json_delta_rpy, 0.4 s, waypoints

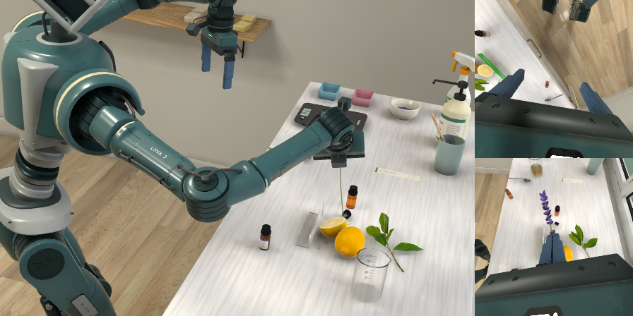R 553 -403 231, 52 48 -71, 80 -56 21, 1. L 415 -35 313, 0 0 -100, 0 100 0, 110. Camera -399 -1580 994, 44 77 -46, 88 -46 8

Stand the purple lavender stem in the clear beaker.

{"right": {"position": {"x": 3.9, "y": -102.0, "z": 11.2}, "rotation": {"roll": 13.8, "pitch": -6.0, "yaw": -5.4}, "grip": 0.00}, "left": {"position": {"x": 0.1, "y": -0.1, "z": -0.1}}}
